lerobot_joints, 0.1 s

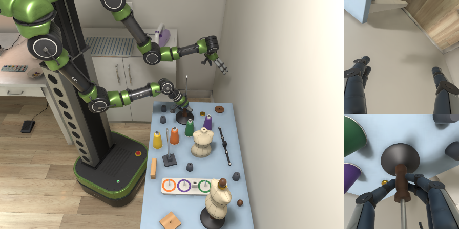R joints -46 14 81 -25 -56 -108, 495 197 856, 6 40 -91, -98 18 1, 16, tips 0 -18 144, 12 16 146, -12 14 146. L joints 32 20 84 -34 -97 -58, 546 576 917, 40 24 -88, -83 51 -24, 126, tips 0 75 145, 12 -74 147, -12 -74 147. Torso joints 683. Base. Camera 911 -794 1977, -31 60 -74, 89 45 0
{"right_j1.pos": -46.0, "right_j2.pos": 14.0, "right_j3.pos": 80.9, "right_j4.pos": -25.3, "right_j5.pos": -56.4, "right_j6.pos": -107.9, "right_grip.pos": 12, "right_thumb_x.pos": 0.0, "right_thumb_y.pos": -18.0, "right_thumb_z.pos": 144.4, "right_index_x.pos": 11.5, "right_index_y.pos": 15.7, "right_index_z.pos": 145.7, "right_middle_x.pos": -11.5, "right_middle_y.pos": 13.8, "right_middle_z.pos": 145.5, "left_j1.pos": 31.6, "left_j2.pos": 20.1, "left_j3.pos": 84.1, "left_j4.pos": -33.5, "left_j5.pos": -97.3, "left_j6.pos": -57.9, "left_grip.pos": 100, "left_thumb_x.pos": 0.0, "left_thumb_y.pos": 75.2, "left_thumb_z.pos": 145.4, "left_index_x.pos": 11.5, "left_index_y.pos": -74.1, "left_index_z.pos": 146.5, "left_middle_x.pos": -11.5, "left_middle_y.pos": -74.1, "left_middle_z.pos": 146.5, "t1.pos": 683.1, "forward.pos": 0.0, "left.pos": 0.0, "turn_left.pos": 0.0}

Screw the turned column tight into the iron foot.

{"right_j1.pos": -54.0, "right_j2.pos": 19.0, "right_j3.pos": 73.7, "right_j4.pos": -44.7, "right_j5.pos": -80.6, "right_j6.pos": -67.3, "right_grip.pos": 0, "right_thumb_x.pos": 0.0, "right_thumb_y.pos": 0.5, "right_thumb_z.pos": 136.9, "right_index_x.pos": 11.5, "right_index_y.pos": 2.2, "right_index_z.pos": 140.7, "right_middle_x.pos": -11.5, "right_middle_y.pos": 1.3, "right_middle_z.pos": 140.5, "left_j1.pos": 31.7, "left_j2.pos": 20.1, "left_j3.pos": 84.1, "left_j4.pos": -33.5, "left_j5.pos": -97.3, "left_j6.pos": -58.0, "left_grip.pos": 100, "left_thumb_x.pos": 0.0, "left_thumb_y.pos": 75.2, "left_thumb_z.pos": 145.4, "left_index_x.pos": 11.5, "left_index_y.pos": -74.1, "left_index_z.pos": 146.5, "left_middle_x.pos": -11.5, "left_middle_y.pos": -74.1, "left_middle_z.pos": 146.5, "t1.pos": 683.1, "forward.pos": -0.1, "left.pos": -0.3, "turn_left.pos": 0.0}
